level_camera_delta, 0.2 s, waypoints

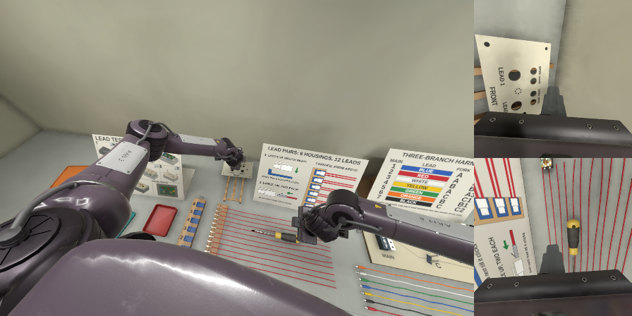R 234 632 189, 5 96 29, -19 29 -94, 0. L 4 694 562, 8 79 61, 11 -61 78, 0. Base. Head 20 50. Camera 755, 0 77 63, 100 0 0

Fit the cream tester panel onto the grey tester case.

R455510514500497500500 L503503516504500499501
